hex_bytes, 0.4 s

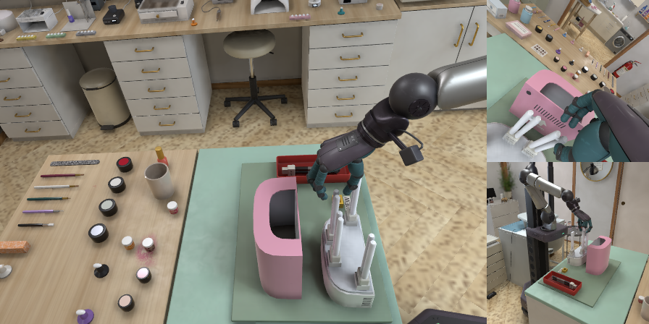R 128 587 500, -2 100 -1, -100 -2 -2, 32, tips 15 23 124, 24 70 125, 5 70 125, -10 40 63, -21 39 56. Camera 1644, -7 70 71, 100 10 0

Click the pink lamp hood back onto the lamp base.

804802731800800800AB980480D8028008008008008008008017FF8138007F5813
